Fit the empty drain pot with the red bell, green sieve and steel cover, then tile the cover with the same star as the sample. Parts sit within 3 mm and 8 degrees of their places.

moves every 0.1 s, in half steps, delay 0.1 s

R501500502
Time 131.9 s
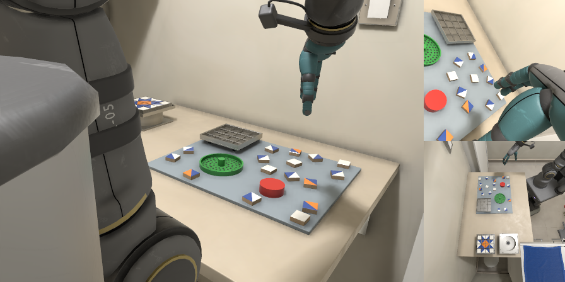C522 R534533380500600500525500597081t513490603i518589604m503590605e472490303

B501504496
B505513485
B510526470
B516538456
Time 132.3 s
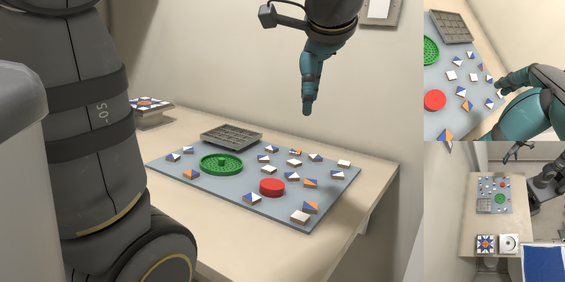C522 R534532380500600500528500596081t513490603i518589604m503590605e470490304

B520548445
B523554437
B524558433
B524557433
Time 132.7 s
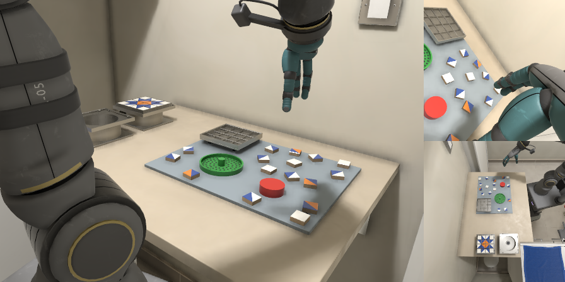C522 R529532384500600500543500590081t513490603i518589604m503590605e455490318

B523554437
B520547445
B516538456
B511526469
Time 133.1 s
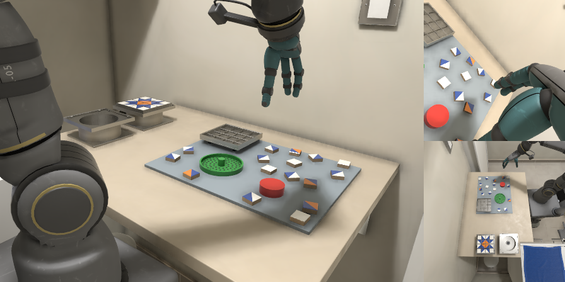C522 R524532389500600500560500580081t513490603i518589604m503590605e438490341

B505513484
hold
hold
hold
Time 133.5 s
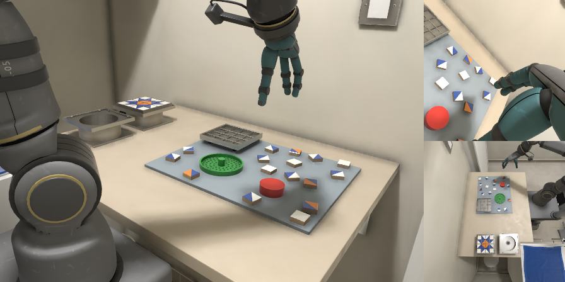C522 R524533389500600500562500578081t513490603i518589604m503590605e436490344

hold
hold
hold
R503498501
R503488501e500488500
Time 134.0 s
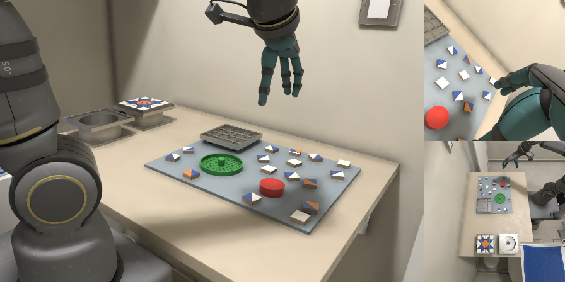C522 R524533389500600500562500579081t513490603i518589604m503590605e436490344

R503472501e500472500
R500454500e500456500
R500440500e500448500
R500434500e500446500
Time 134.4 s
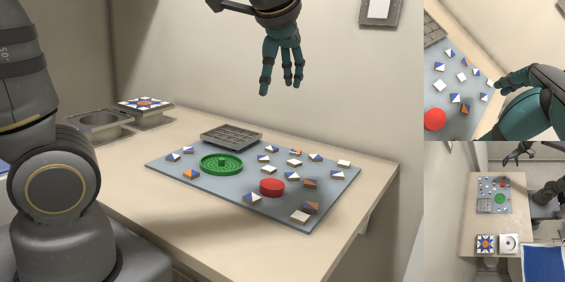C522 R524527389500600500562500579081t513490603i518589604m503590605e436487344

R503440501e500446500
R503446501e500446500
R503448501e500446500
R503448501e500446500
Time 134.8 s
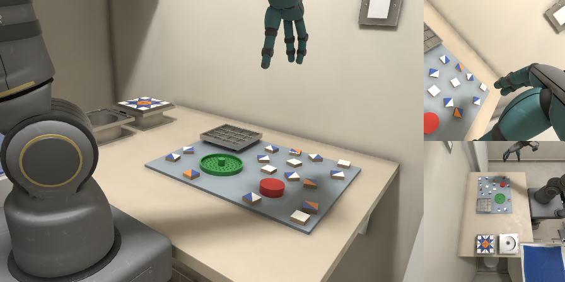C522 R524517389500600500562500579081t513490603i518589604m503590605e436477344

R503454501e500446500
R501468502e500456500
hold
hold
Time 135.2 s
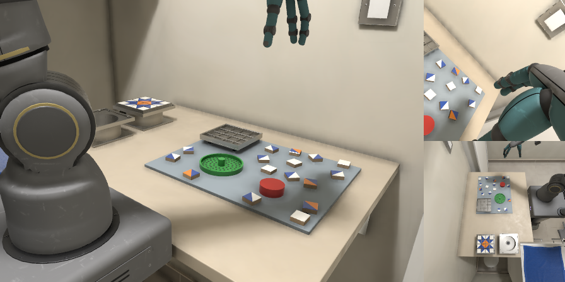C522 R524510389500600500562500579081t513490603i518589604m503590605e436468344

R502498499
hold
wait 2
R504508505500496500500t500502501i500498501m500497500
R506518508502492499500t500508501i500492501m500492500
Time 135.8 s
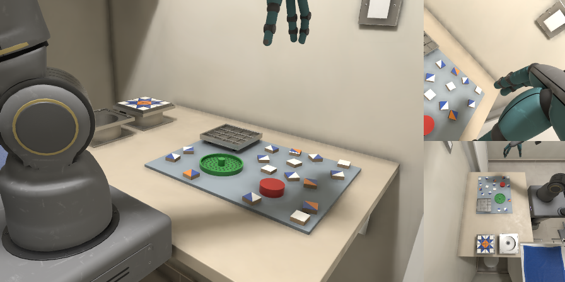C522 R524510389500600500562500579081t513490603i518589604m503590605e436467344

R508534514504484498500t500510501i500490501m500493500
R510552519505476496500t500513503i500492502m500495500
R513576527507468495500t500501500i500500499
R515596531508462494500t500502500i500498500m500495500
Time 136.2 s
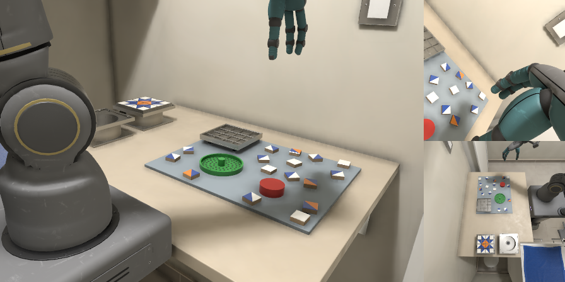C522 R525516391501600502553497585068t513500606i518580606m503582605e438467344

R515614531511460495500t500509500i500494500
R514624529511460495500t501529499i499482501m500490500
R512630528509464496500t500499499i500499500m500498500
R510634524507468497500t500504500i500496500m500496500
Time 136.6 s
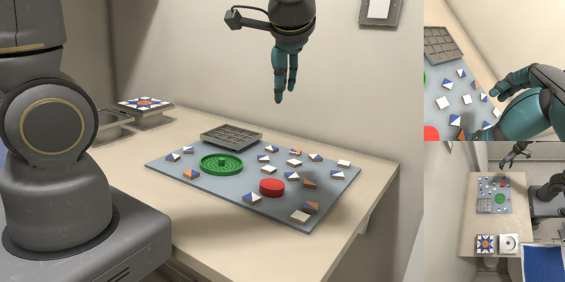C522 R528535397503600509533491594045t513515606i517570607m503575605e448466347

R508634518506474498500t500485499i501509499m500503500
R506632515506480498500t500491499i500505499
R504620509504486498500
R503606507504490498500
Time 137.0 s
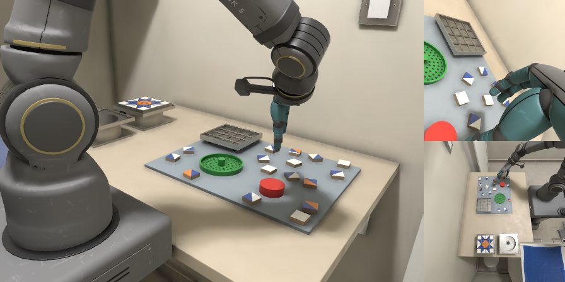C522 R529558400502599513518487598060t513504605i518576606m503577605e462468356

R502582504
R501560502
R500534500
R500516500
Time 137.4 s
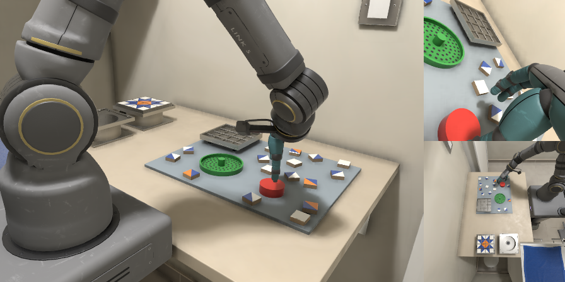C522 R529571401502599514515486598063t513502605i517577605m503577605e473473361

hold
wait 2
R500506500
R499516498
R497526499
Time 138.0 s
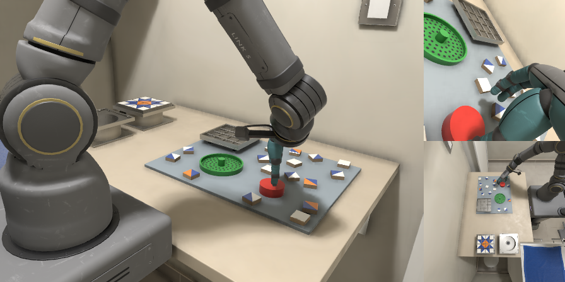C522 R529573401502599514515486598063t513502605i517577605m503577605e474473362

R497532499
R500534500
R500532500
R500526500
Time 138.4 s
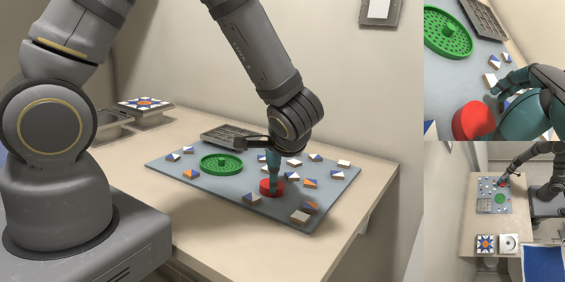C522 R529578401502599514515486598063t513502605i517577605m503577605e477475363

R500518500
hold
Rt500502500i500498500m500497500
Rt500508500i500492500m500492500
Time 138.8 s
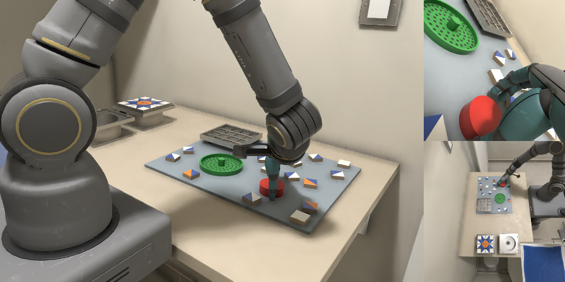C522 R529581401502599513515486598063t513502605i517577605m503577605e479476364

Rt500512500i500489500m500488500
Rt500512500i500489500m500488500
R502506504t500512500i500495500m500495500
Rt500512500i500495500m500495500
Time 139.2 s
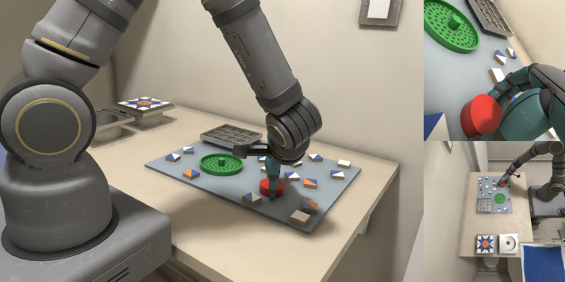C522 R529581400502599513515487598050t513504604i517567605m503567605e479476364

Rt500512500i500496500
hold
Rt500504500i500499500m500500499
Rt500509500i500497499m500499499
Rt500513500i500494499m500498499
Rm500497500
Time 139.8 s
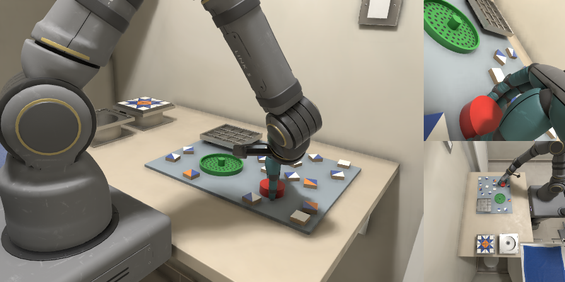C522 R529581400502599513515487598047t513503604i517563606m503563605e479476364

hold
Rt500514499
hold
Rt501515499m500498499
Rt501515499i500494499m500497499
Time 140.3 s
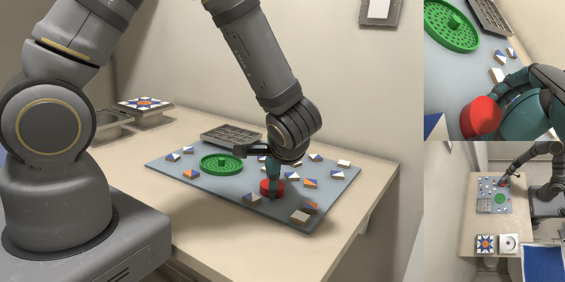C522 R529581400502599513515487598045t513505604i518562605m503562605e479476364

Rm500496499
hold
R502498504
R502486504
R495470513502496499500
R481454527500492500500
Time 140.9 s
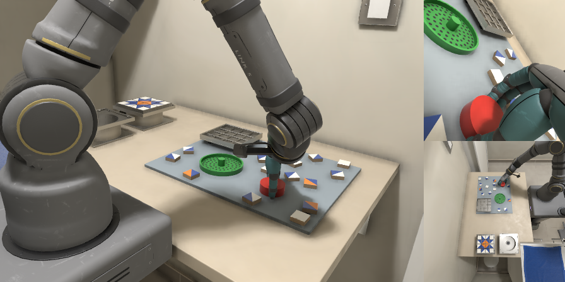C522 R529580401502599513515487598044t513505604i518562605m503561605e479476363

R461448551500486500500
R440450575500480500500
R423458591500476500500
R414466599500474500500
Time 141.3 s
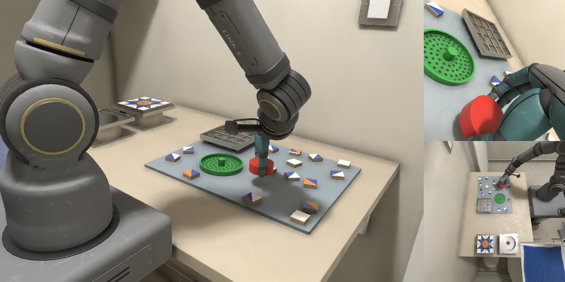C522 R522572410501599513506487599044t513505604i518562605m503561605e472473363

R407474600501472502500
R404478597501472502500
R399480595501472502500
R395482592500472500500
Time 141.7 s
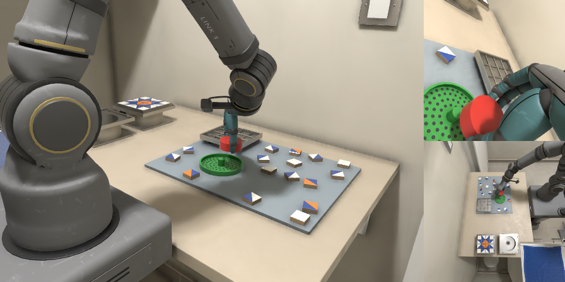C522 R506567427499599513491487599044t513505604i518562605m503561605e465470364

R391486587502472499500
R390488583502472499500
R388490580501474502500
R385490577501474502500
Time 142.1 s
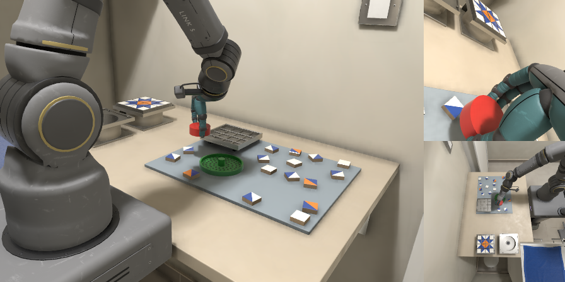C522 R488565442497599513475487596044t513506604i518562605m503561605e462470366

R383492573501474502500
R380492570500474500500
R379494568500474500500
R377496565500474500500
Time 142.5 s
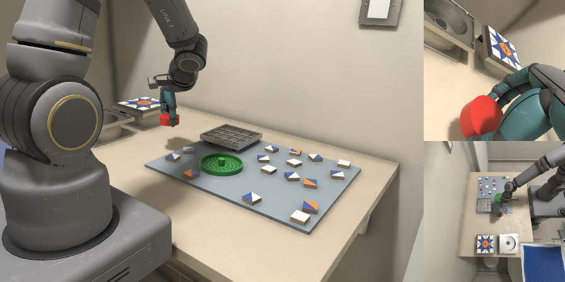C522 R468564454495599512460487591044t513506604i518562605m503561605e459471370

R376496561503474501500
R374498557503476501500
R373500554501476502500
R372502552500476500500
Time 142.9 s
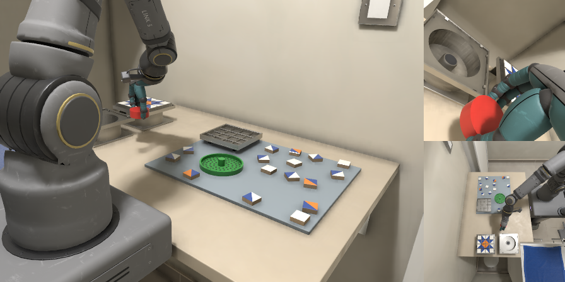C522 R447563465493599512447487584044t513506604i518562605m503561605e457473377

R379504547500478500500
R389506540503480501500
R410508529501484502500
R435510521501488502500
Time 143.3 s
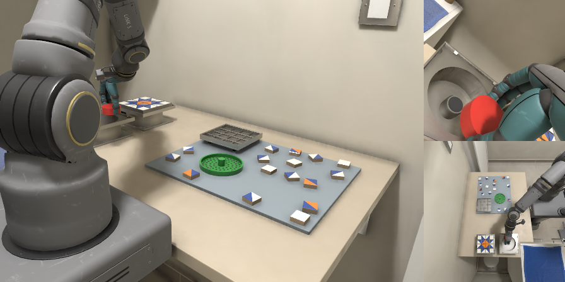C522 R425564474491599510436487576044t513506604i518562605m503562605e453478386

R458510513500492500500
hold
hold
hold
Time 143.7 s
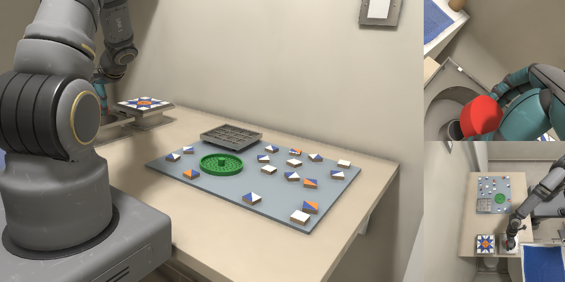C522 R419566476491599510434487574044t513506604i518562605m503562605e452480389

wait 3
R504498498
R506498498i499493499m501495499
hold
R504498498
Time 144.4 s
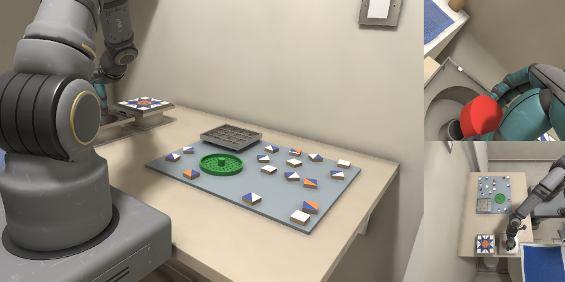C522 R419566476491599510434487574044t513506604i518562605m504562605e452480389

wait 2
R500504500
R498512501501500502500
R496522502
R498528501
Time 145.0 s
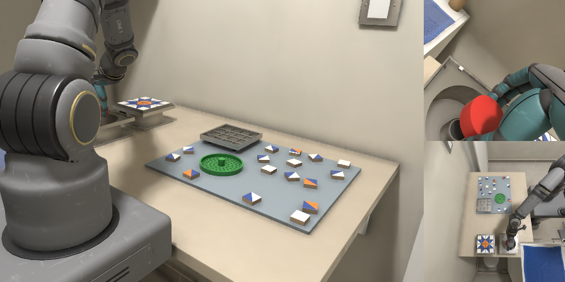C522 R419567476491599510434486573044t513506604i517562605m504562605e452480389

R498534501
R500538500e508516518
R502538499e508516518
R502534499e509516516
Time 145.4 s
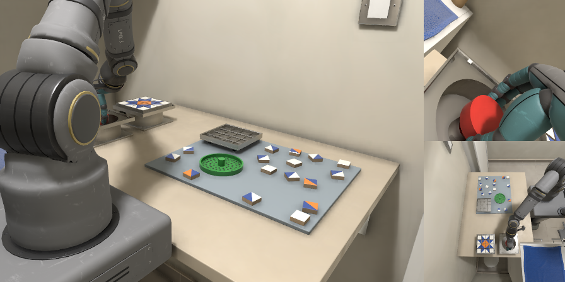C522 R419573476490599510434486574044t513506604i517562605m504562605e454482392

R502526499e510514513
R502522499e509512511
R502518499e508510510
R502518499e508510510
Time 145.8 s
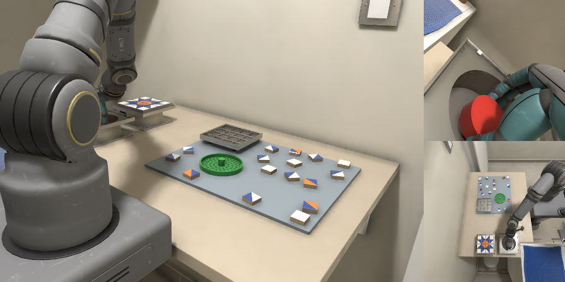C522 R419578476491599510434486574044t513505604i517562605m504561605e455485395

R502514499e507508506
R502510499t501511500i500495499m500496498e504506505
R502506499t500504500i500498500m500499500e503504503
Rt500499500i500501500m500501500e501502502
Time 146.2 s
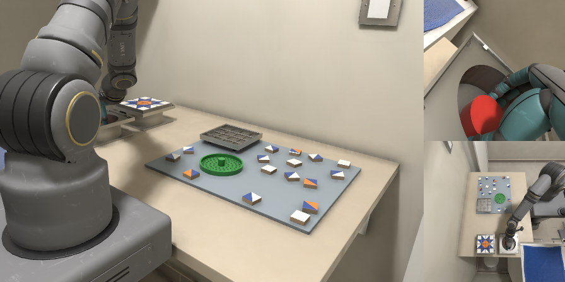C522 R419580476490599510434486573044t513505604i518562605m504562605e456486396

Rt500499500i500501500m500501500
Rt500498500i500502500m500502500
Rt500498500i500502500m500503500
Rt500496500i500506500m500506500
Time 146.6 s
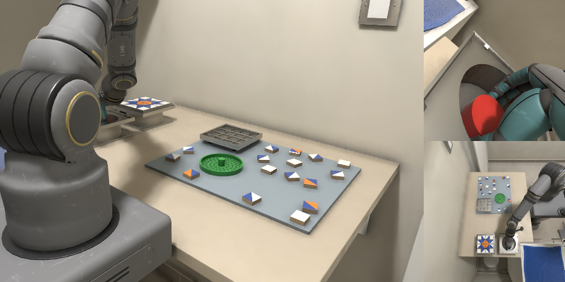C522 R419581476491599510434486573048t513503604i518564606m504563605e456486396

Rt500498500i500508500m500508500
Rt500501500
Rt500504500
Rt500505500m499504500
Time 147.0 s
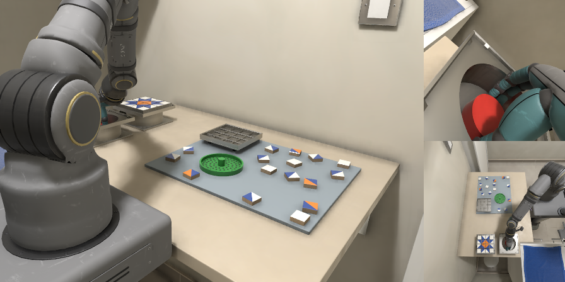C522 R419581476490599510434486574056t513502604i518572606m504569605e457487396

Rm499504500
Rm499505500
hold
Rt499502501m500505500
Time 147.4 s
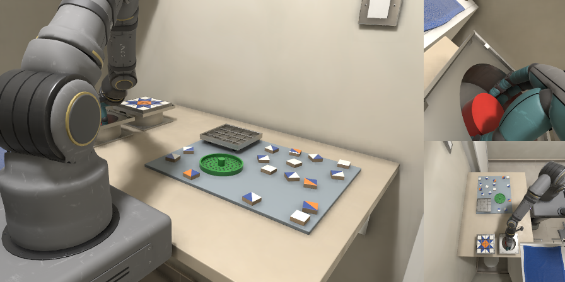C522 R419581476490599510434486574053t513505604i518572606m503570605e457486396

Rm500506500
Rt499502501
R501492502t499502500
R501480502t500502500
R501460502m499506500
R504438500t500503500
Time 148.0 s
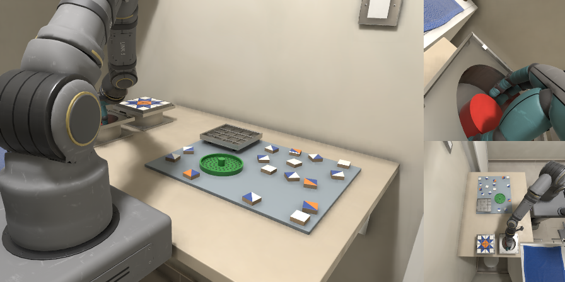C522 R419579476490599510434486574054t512506605i518572606m504572605e456486396

R523428493500504500500t500499500i500495500m500495500
R559434480499510498500t500497500i500490500m500488500
R593450467497516499500i500489500
R613466459497520497500t500500499i500501500m500499500
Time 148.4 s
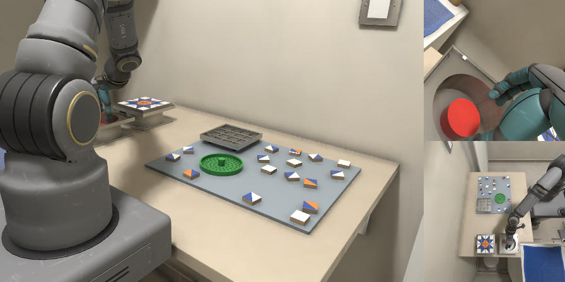C522 R424568474491599511436486576049t512505605i518566606m503567606e454480390

R621478453497520497500t501508499i500500499m500501499
R622486451495522498500t500500499i500497500m500497500
R623492448495522498500t500504500
R622496444494522496500t500505500
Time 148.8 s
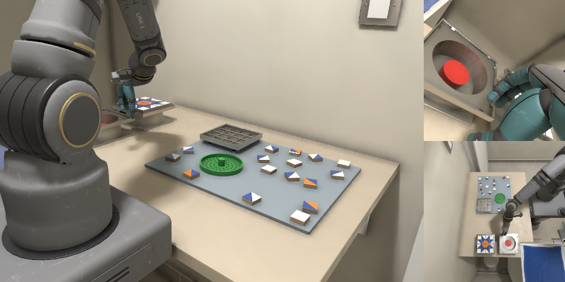C522 R444564466494599509446489583043t513508604i518563605m503565605e457475380

R620500441494522496500m500497500
R618502440495522498500t500505500m500498500
R617504438495522498500t500505500
R615506434495522498500t500505500
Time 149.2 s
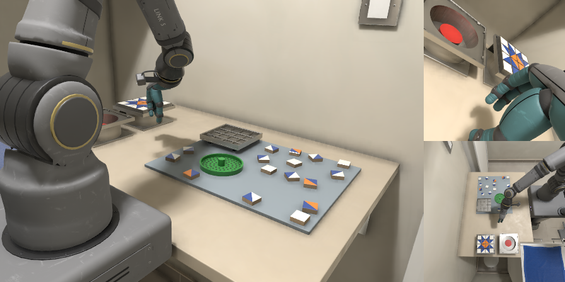C522 R464565456496600507457492590035t513513604i518560606m503561605e459472373

R614510430494522496500
R610512427495522498500i500497499m500498499
R610514426495524498500i500500499m500499500
R604516423493524499500
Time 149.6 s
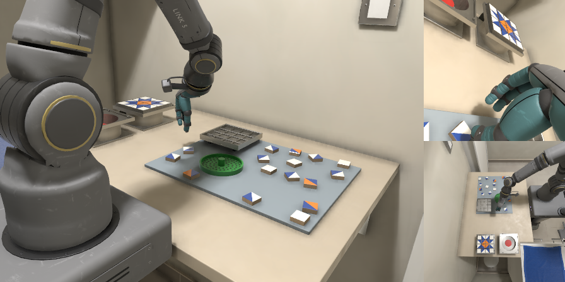C522 R483566444498600505469495595029t513518604i518559605m503560605e461471369

R597520427493522499500i500502500m500501500
R585520434495518498500
R568522445496514500500e514504503
R548522460497512499500
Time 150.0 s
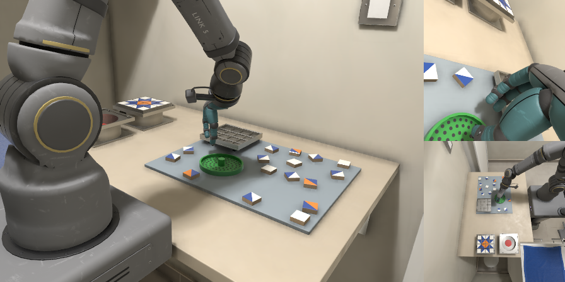C522 R500570431499600502482498598030t513518604i518560605m503560605e465471366

R530518474
hold
hold
hold
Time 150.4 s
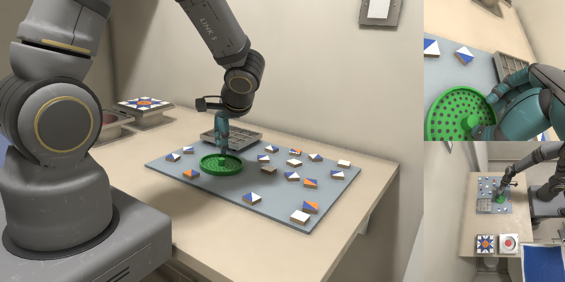C522 R504572427500600501485499599030t513518604i518560605m503560605e466472367

hold
hold
hold
R500500500
R498500501
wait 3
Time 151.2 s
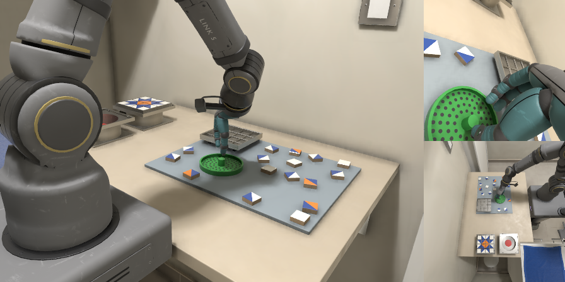C522 R504572427500600501485499599030t513518604i518560605m503560605e466471367

hold
R502508499
R500516500498500501500
R500526500
R500530500
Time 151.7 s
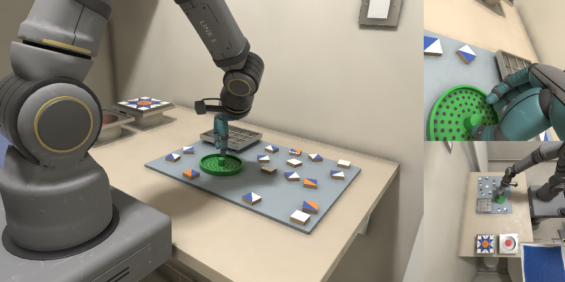C522 R503574427500600500485500599030t513518604i518560605m503560605e466472368

R502532499
R502530499
R502524499
R501516502
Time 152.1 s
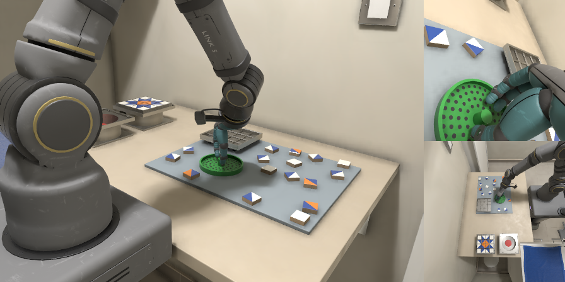C522 R504579427500600500485500599030t513518604i518560605m503560605e469474370

R500510500
hold
hold
Rt500502500i500499500m500498500
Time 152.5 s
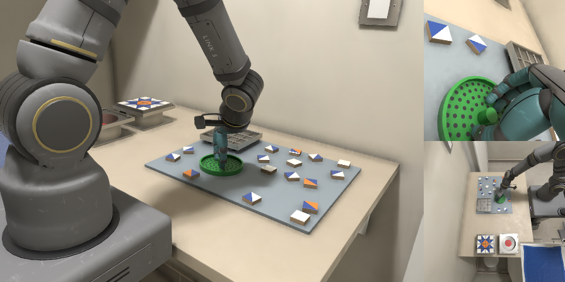C522 R503581427500600500485500599030t513518604i518560605m503560605e471474371

Rt500504500i500496500m500495500
hold
Rt499504500i500496500m500495500
Rt499504500i500496500m500495500
Rm500495500
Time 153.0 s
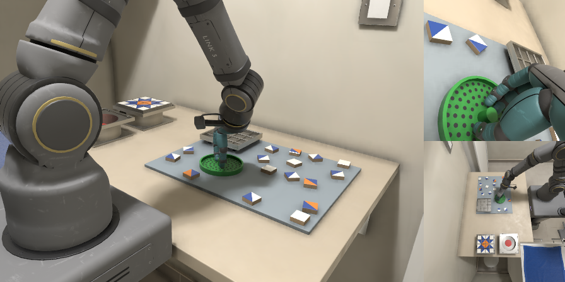C522 R503581427500600500485500599021t513522604i518556605m503555605e471474371

Rt500503500i500496500m500495500
Rt500503500i500496500m500495500
Rt500504500i500496500m500495500
Rt500504500i500496500m500495500
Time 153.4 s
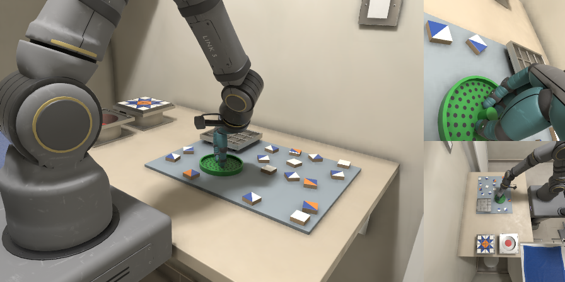C522 R503581427500600500485500599013t513525604i518552605m503549605e471474371

Rt500499500i500496500m501500500
Rt500501499i500499500m500499499
Rt501509498i500497499m500497499
Rt501516495i500493497m500494497
hold
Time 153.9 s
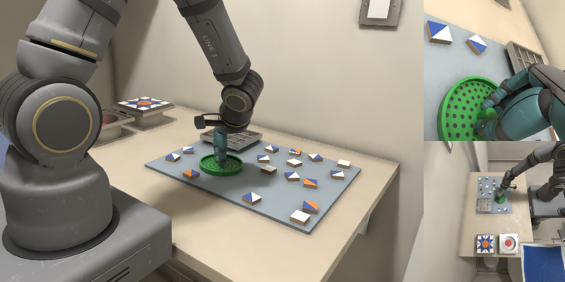C522 R503581427500600500485500599010t513526604i518549605m503548606e471474371

Rm501494497
Rt501513496i499493497
hold
Rm500494498
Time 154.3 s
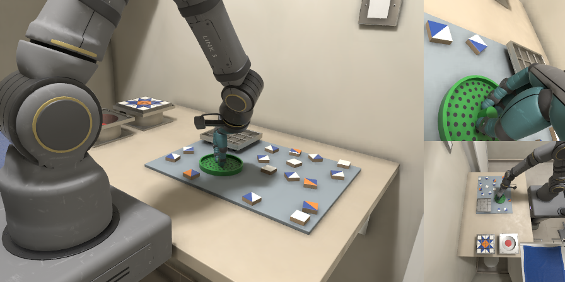C522 R503581427500600500485500599008t513527604i518549605m504548605e471474371

hold
hold
R503486501
R499472503
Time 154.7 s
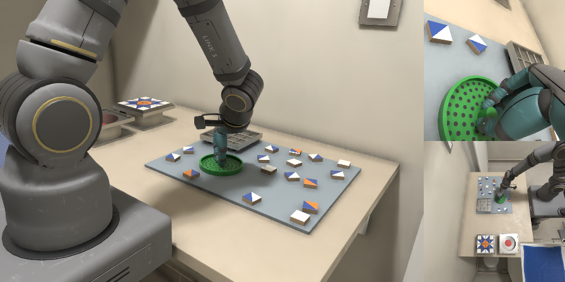C522 R503581427500600500485500599008t513527604i518549605m503548606e470474371

R485456517
R467448536500498500500
R444448558500496500500
R423452576500494500500
